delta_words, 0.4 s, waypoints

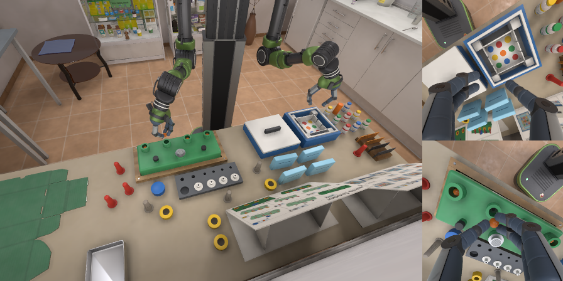R -183 670 574, 0 100 0, 63 0 78, 8, tips 0 -13 145, 12 12 147, -12 12 146. L 531 597 734, 0 100 0, 96 0 -28, 44, tips 0 31 145, 12 -30 147, -12 -30 147. Base. Camera 814, 3 78 63, 100 -4 0

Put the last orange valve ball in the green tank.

R down 40 away 1 close 8t500506498i500494498m500496499 L right 0 open 1t500500500i500500500m500500500 B500500500
